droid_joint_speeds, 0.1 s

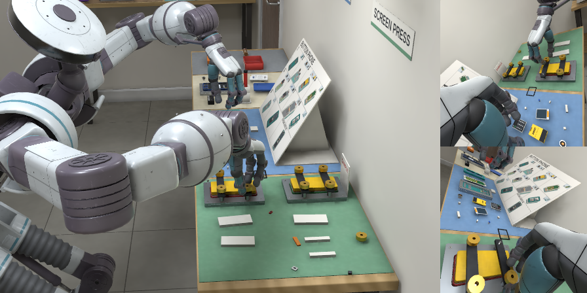R joints -28 123 67 126 92 -42 13, 630 -94 62, 3 4 -100, 55 84 5, 30, tips 22 33 153, 34 84 155, 9 83 154. L joints 134 77 -75 131 97 -70 15, 570 241 162, -1 0 -100, -74 67 1, 30, tips 22 -33 153, 34 -83 155, 9 -83 154. Torso joints 275. Camera 593 -1417 838, -2 89 -45, 100 1 -2

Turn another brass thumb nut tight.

[-0.05, 0.01, 0.03, -0.08, 0.22, 0.02, -0.35, 0.74, 0.000, 0.000, 0.000, 0.000, 0.000, 0.000, 0.000, 0.000, 0.000, -0.01, 0.00, 0.00, -0.01, 0.00, 0.00, -0.01, 0.75, 0.000, 0.000, 0.000, 0.000, 0.000, 0.000, 0.000, 0.000, 0.000, 0.000]
